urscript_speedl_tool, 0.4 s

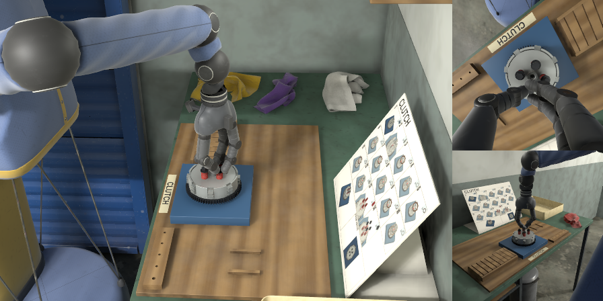R -46 880 1255, 1 100 0, 67 0 74, 0, tips 0 -9 175, 15 4 175, -15 10 177. Base. Camera 1805, -2 56 83, 100 3 0

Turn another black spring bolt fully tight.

speedl(in_tool([-0.001, -0.001, -0.031, -0.01, 0.00, -0.37]), a=5)
rq_move(234)
set_thumb([0.000, -0.047, 0.011])
set_index([0.000, 0.040, 0.010])
set_middle([0.000, 0.037, 0.008])
set_base([0.000, 0.000, 0.000])
